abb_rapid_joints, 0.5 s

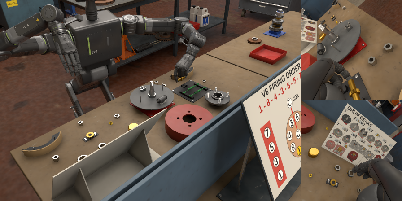R joints 130 64 -82 120 91 -96 57, 418 -259 1112, -1 0 -100, 100 -3 -1, 96, tips 15 -12 123, 21 106 124, 4 106 125, -13 107 122, -28 104 102. L joints 81 68 -70 96 115 -74 -58, 463 301 881, 1 0 -100, -15 99 0, 34, tips 15 -13 124, 15 -80 125, 6 -43 65, -10 -41 57, -21 -40 52. Torso joints 211. Base. Camera 1436 -537 1639, -68 44 -58, 56 83 -3
T_ROB_R: MoveAbsJ [130.1,64.0,-81.7,119.7,90.5,-96.0,56.7], vmax, fine, tool0;
T_ROB_R: g_MoveTo 96.0;
T_ROB_R: Set_thumb [15.1,-12.1,123.1];
T_ROB_R: Set_index [21.1,105.7,124.2];
T_ROB_R: Set_middle [4.0,106.4,125.3];
T_ROB_R: Set_ring [-12.5,106.8,121.6];
T_ROB_R: Set_little [-28.1,104.4,102.2];
T_ROB_L: MoveAbsJ [80.9,68.4,-70.4,96.0,115.0,-73.8,-58.3], vmax, fine, tool0;
T_ROB_L: g_MoveTo 34.2;
T_ROB_L: Set_thumb [15.1,-12.6,124.2];
T_ROB_L: Set_index [14.8,-80.2,125.3];
T_ROB_L: Set_middle [6.2,-43.4,64.8];
T_ROB_L: Set_ring [-9.7,-41.1,57.5];
T_ROB_L: Set_little [-21.3,-40.0,52.2];
Set_torso [210.6];
Set_base [0.0,0.0,0.0];

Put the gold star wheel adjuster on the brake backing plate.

T_ROB_R: MoveAbsJ [130.2,64.0,-81.6,119.7,90.6,-96.0,56.6], vmax, fine, tool0;
T_ROB_R: Set_thumb [14.9,-12.0,123.1];
T_ROB_R: Set_index [21.1,105.6,124.3];
T_ROB_R: Set_middle [3.9,106.3,125.3];
T_ROB_R: Set_ring [-12.6,106.7,121.6];
T_ROB_R: Set_little [-28.1,104.3,102.2];
T_ROB_L: MoveAbsJ [83.4,69.2,-70.7,118.7,109.5,-67.0,-35.6], vmax, fine, tool0;
T_ROB_L: g_MoveTo 19.5;
T_ROB_L: Set_thumb [15.9,-27.4,122.4];
T_ROB_L: Set_index [16.2,-64.5,123.5];
T_ROB_L: Set_middle [6.2,-45.2,62.5];
T_ROB_L: Set_ring [-10.6,-43.7,55.2];
T_ROB_L: Set_little [-21.6,-41.7,51.2];
Set_base [0.0,-0.1,0.0];
